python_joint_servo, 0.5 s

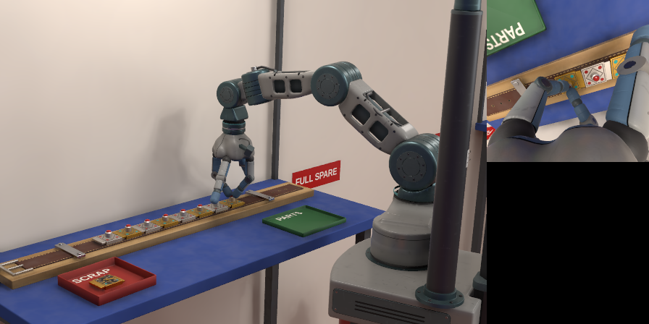R joints 82 -77 48 61 0 71 -13, 583 -208 59, 0 0 -100, 99 13 0, 0, tips 0 -9 157, 124 0 138, 0 9 157, -124 0 138. Torso joints 555. Base. Camera -378 1567 703, 45 -85 -27, -88 -47 2
arm.servo_j([1.425, -1.338, 0.830, 1.065, 0.002, 1.243, -0.224])
arm.gripper.move(0.000)
arm.move_thumb(0.000, -0.009, 0.157)
arm.move_index(0.124, 0.000, 0.138)
arm.move_middle(0.000, 0.009, 0.157)
arm.move_ring(-0.124, 0.000, 0.138)
torso.move(0.555)
base.move(0.000, 0.000, 0.000)

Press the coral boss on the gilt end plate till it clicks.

arm.servo_j([1.437, -1.351, 0.867, 1.042, 0.001, 1.236, -0.222])
arm.move_thumb(0.000, -0.010, 0.159)
arm.move_index(0.124, 0.000, 0.139)
arm.move_middle(0.000, 0.008, 0.158)
arm.move_ring(-0.123, 0.000, 0.138)
torso.move(0.554)
